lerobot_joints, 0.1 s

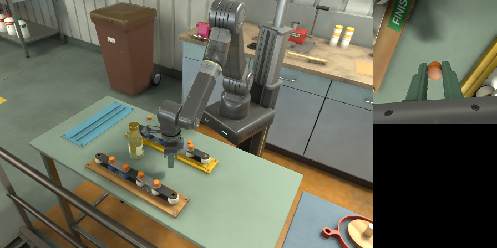R joints -22 42 86 0 52 61, 554 127 926, 0 0 -100, -63 -78 0, 18. Torso joints 478. Base. Camera 1015 736 1689, -52 -60 -61, -77 64 3
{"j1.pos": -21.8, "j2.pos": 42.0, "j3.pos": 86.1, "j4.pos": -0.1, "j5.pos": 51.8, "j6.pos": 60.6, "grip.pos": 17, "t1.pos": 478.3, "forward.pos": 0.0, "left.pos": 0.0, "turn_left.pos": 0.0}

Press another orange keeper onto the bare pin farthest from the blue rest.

{"j1.pos": -20.3, "j2.pos": 36.5, "j3.pos": 89.4, "j4.pos": 0.2, "j5.pos": 54.5, "j6.pos": 54.9, "grip.pos": 0, "t1.pos": 478.1, "forward.pos": -0.1, "left.pos": 0.1, "turn_left.pos": 0.0}
